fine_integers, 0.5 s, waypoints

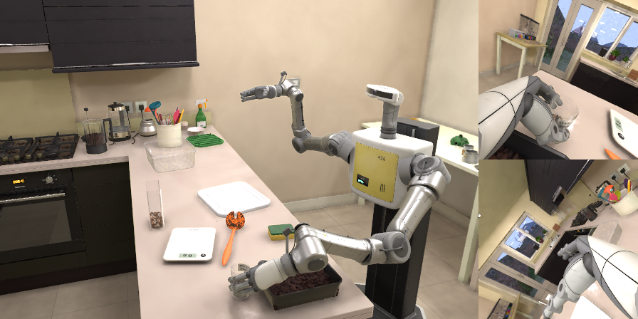R 330 -598 435, 87 48 -7, 47 -88 -10, 104, tips 9 -10 133, 25 112 135, 7 113 135, -11 113 131. L 914 160 62, 22 -80 -56, -97 -26 0, 49, tips 13 -16 134, 25 -80 135, 6 -83 135, -11 -80 131. Base. Camera 1443 986 791, -51 -79 -34, -84 55 -2
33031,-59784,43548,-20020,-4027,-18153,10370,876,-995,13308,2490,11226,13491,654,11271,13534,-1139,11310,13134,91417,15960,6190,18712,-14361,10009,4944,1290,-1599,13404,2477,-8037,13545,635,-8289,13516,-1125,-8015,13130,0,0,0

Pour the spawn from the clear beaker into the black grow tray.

33032,-59785,43547,-20012,-4030,-18164,10370,877,-993,13308,2491,11222,13493,654,11266,13535,-1140,11305,13136,91413,16045,8197,18710,-14360,10010,3444,1388,-3435,13100,2374,-6852,13350,634,-7698,13417,-1085,-7715,13046,-19,-10,3
